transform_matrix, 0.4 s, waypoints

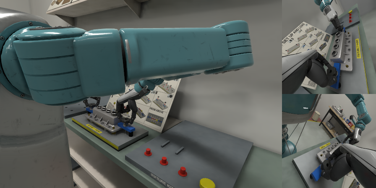R 426 -99 83, 0 -1 -100, -7 100 -1, 18, tips 15 24 124, 16 69 125, 7 44 63. L 477 151 85, 0 0 -100, -53 85 0, 18, tips 15 -24 124, 15 -70 125, 6 -44 63. Base. Camera -76 -456 355, 84 49 -25, 51 -86 4
right matrix: -0.997 -0.075 0.000 0.426 -0.075 0.997 -0.007 -0.099 0.000 -0.007 -1.000 0.083; gripper: 0.018; thumb: 0.015 0.024 0.124; index: 0.016 0.069 0.125; middle: 0.007 0.044 0.063
left matrix: -0.849 -0.529 0.001 0.477 -0.529 0.849 0.000 0.151 -0.001 -0.001 -1.000 0.085; gripper: 0.018; thumb: 0.015 -0.024 0.124; index: 0.015 -0.070 0.125; middle: 0.006 -0.044 0.063
base: 0.000 0.000 0.000

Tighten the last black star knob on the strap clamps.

right matrix: -0.929 0.369 -0.007 0.425 0.369 0.929 -0.004 -0.098 0.005 -0.006 -1.000 0.083; gripper: 0.003; thumb: 0.017 0.038 0.121; index: 0.017 0.056 0.122; middle: 0.007 0.045 0.063
left matrix: -0.990 -0.139 -0.001 0.477 -0.139 0.990 -0.002 0.151 0.001 -0.002 -1.000 0.085; gripper: 0.004; thumb: 0.016 -0.036 0.121; index: 0.017 -0.056 0.122
